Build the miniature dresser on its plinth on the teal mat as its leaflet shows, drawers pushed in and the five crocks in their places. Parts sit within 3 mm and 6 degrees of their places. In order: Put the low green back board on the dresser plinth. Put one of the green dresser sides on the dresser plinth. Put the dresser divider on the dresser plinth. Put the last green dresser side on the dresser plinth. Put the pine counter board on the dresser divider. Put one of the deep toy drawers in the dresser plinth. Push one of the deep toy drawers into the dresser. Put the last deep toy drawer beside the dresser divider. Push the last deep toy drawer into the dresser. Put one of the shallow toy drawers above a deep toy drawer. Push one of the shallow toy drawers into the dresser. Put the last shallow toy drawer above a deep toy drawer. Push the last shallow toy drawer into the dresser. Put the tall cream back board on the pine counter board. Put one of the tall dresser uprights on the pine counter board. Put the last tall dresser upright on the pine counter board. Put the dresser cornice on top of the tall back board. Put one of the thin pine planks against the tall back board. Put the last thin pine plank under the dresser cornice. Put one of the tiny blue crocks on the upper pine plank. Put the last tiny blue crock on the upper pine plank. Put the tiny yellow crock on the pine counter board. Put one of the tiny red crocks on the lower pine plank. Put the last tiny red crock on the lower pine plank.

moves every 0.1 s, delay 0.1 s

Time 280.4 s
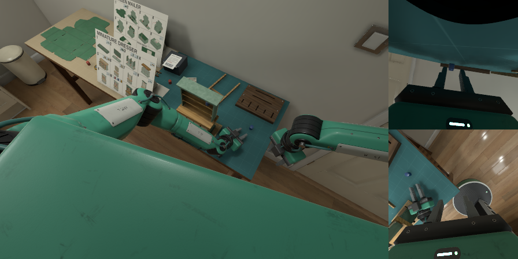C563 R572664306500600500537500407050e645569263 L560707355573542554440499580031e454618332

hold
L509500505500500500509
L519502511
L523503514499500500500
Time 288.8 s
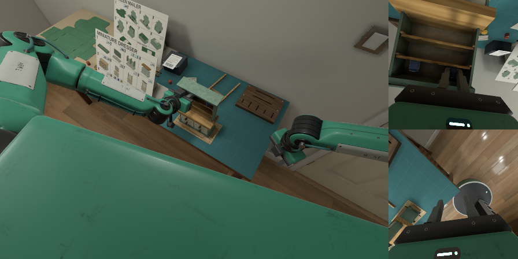C563 R572664306500600500537500407050e645570263 L493655378549543575416500555018e390578341

hold
hold
hold
L499499499500500500513
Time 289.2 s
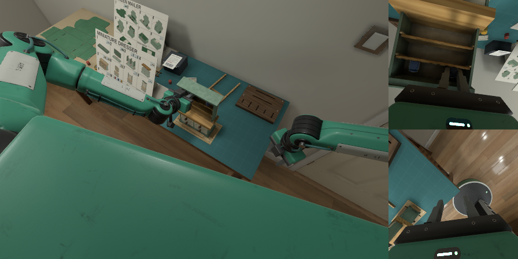C563 R572664306500600500537500407050e645570263 L493656378549543575416500555018e390578341

hold
hold
hold
L498497495
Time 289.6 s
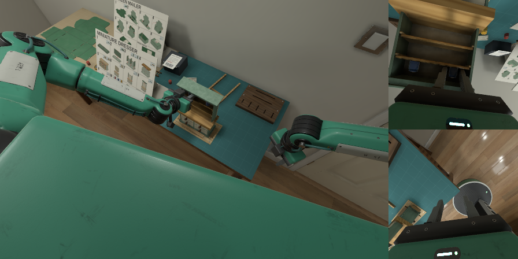C563 R572664306500600500537500407050e645570263 L493656378549543575416500555031e390578341

L493493488
L487491480
L482492473
L477496474
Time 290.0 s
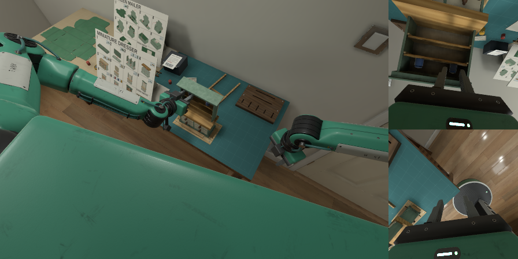C563 R572664306500600500537500407050e645570263 L488653370549543575416500555031e384577337

L473500482
L468506498e478493485
L463514515e479490486
L462521530
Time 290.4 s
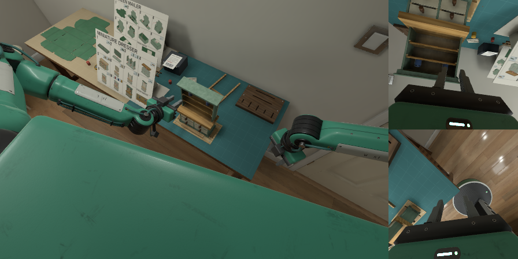C563 R572664306500600500537500407050e645570263 L474656370549543575416500555031e374574331

L465527538501500500500
L475533541
L488538544
L502541543e531523518
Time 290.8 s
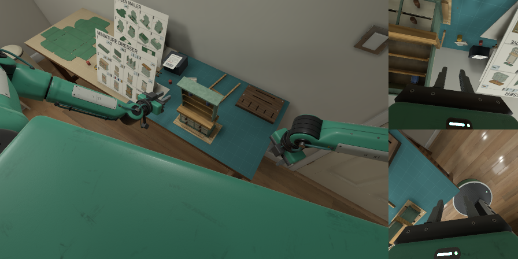C563 R572664306500600500537500407050e645570263 L464673391550542576416500555031e375579330

L514541541e541528521
L521540539501500500500e545532518
L524540536e548534514
L522539529e547534509
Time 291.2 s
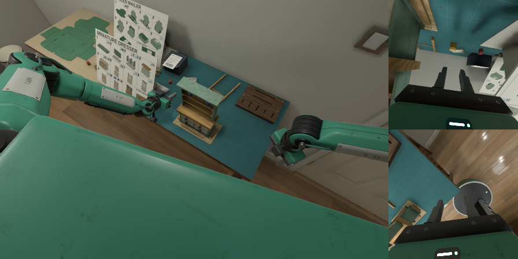C563 R572664306500600500537500407050e645570263 L471690406550542576417500555031e393592337

L516537520e541532503
L509532511e533528499
L505526505
L502517501
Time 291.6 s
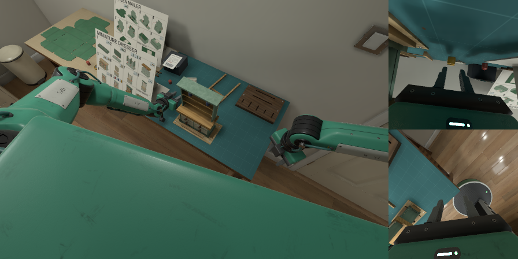C563 R572664306500600500537500407050e645570263 L475705412550542576417500555031e407604337

L501507498
hold
hold
hold
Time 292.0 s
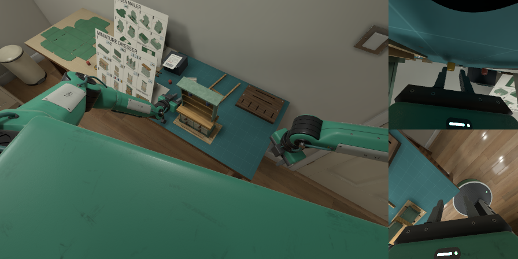C563 R572664306500600500537500407050e645570263 L475707412550542576416500555031e408606337

hold
hold
L500498500
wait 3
L507500507500500500517
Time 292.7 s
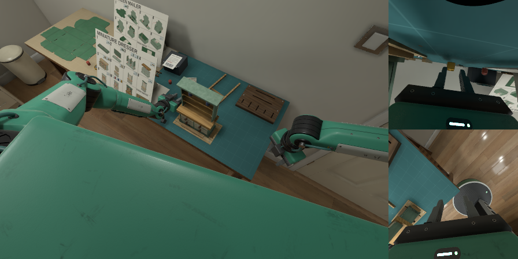C563 R572664306500600500537500407050e645570263 L475706412550542576416500555031e408606337

L514502515
L518503519
L516503519
L513503516
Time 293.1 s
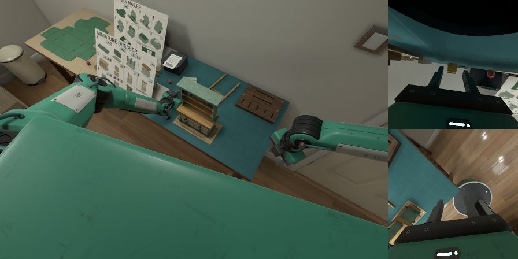C563 R572664306500600500537500407050e645570263 L482708421550542576417500555048e418609337

L510503513
L505502507
L501499502500500500500
hold
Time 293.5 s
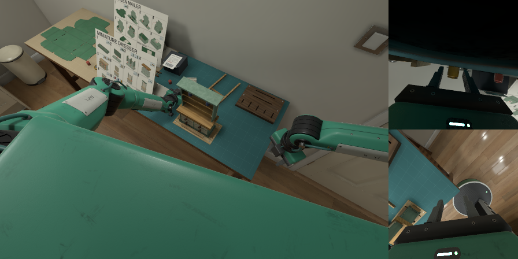C563 R572664306500600500537500407050e645570263 L485710424550542576417500555048e425612337

L499498499
hold
hold
L500498499500500500460
L500498499500500500460
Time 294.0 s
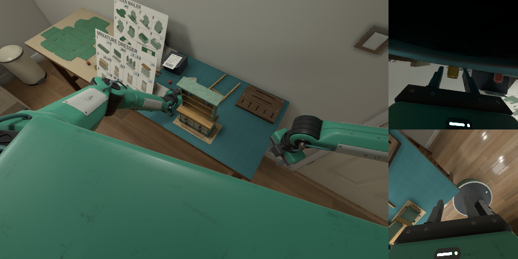C563 R572664306500600500537500407050e645570263 L485710425550542576417500555045e425611337

L500498498500500500460
L500499498500500500473
hold
hold
L499494499
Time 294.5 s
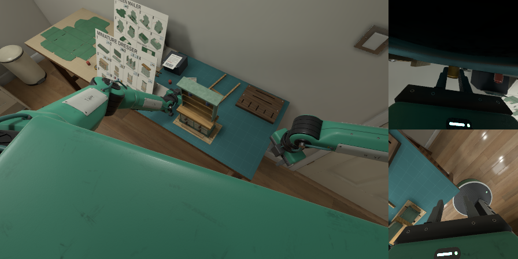C563 R572664306500600500537500407050e645570263 L485710425550542576417500555026e425611337

L499485499
L497475496e480481509
L493468489e470474510
L487468479
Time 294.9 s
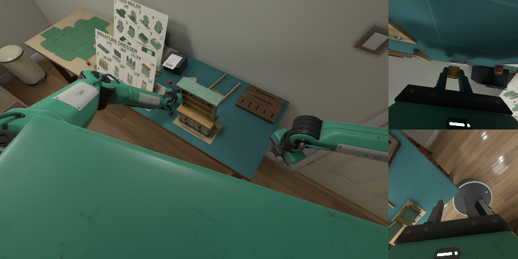C563 R572664306500600500537500407050e645570263 L483701423550543576416500555026e415603340

L479475466
L472480457
L469482452e456481489
L468484450e458482486
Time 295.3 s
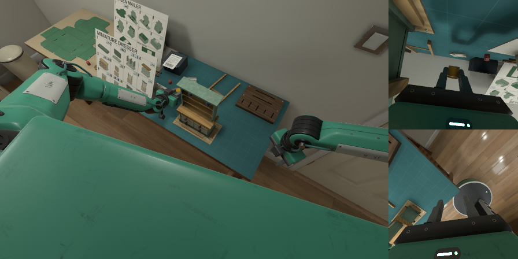C563 R572664306500600500537500407050e645570263 L472691406550543576416500555026e394593337

L469485449e460484483
L474484447e464485482
L482483444e469488482
L496483443e479493486
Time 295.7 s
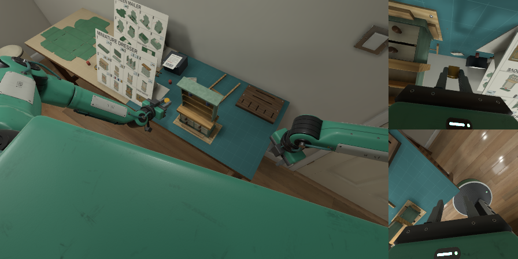C563 R572664306500600500537500407050e645570263 L461684383550543576416500555026e378586329

L512485445e491500492
L527487450e504508500
L540490456e517516507
L545492462e524520510
